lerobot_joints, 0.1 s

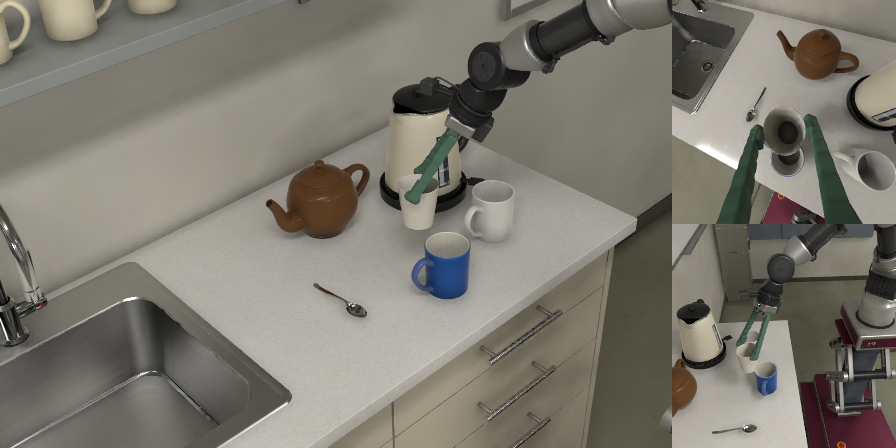R joints 44 26 -26 104 36 27 143, 332 -544 1120, 27 -41 -87, -83 -56 1, 62. Torso joints 263. Camera 1270 403 1980, -51 -64 -58, -76 65 -6
{"j1.pos": 43.9, "j2.pos": 26.1, "j3.pos": -25.7, "j4.pos": 103.9, "j5.pos": 36.3, "j6.pos": 26.7, "j7.pos": 142.7, "grip.pos": 64, "t1.pos": 262.9}

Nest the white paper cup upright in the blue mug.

{"j1.pos": 42.7, "j2.pos": 22.4, "j3.pos": -25.3, "j4.pos": 110.7, "j5.pos": 36.9, "j6.pos": 23.1, "j7.pos": 141.3, "grip.pos": 62, "t1.pos": 262.9}
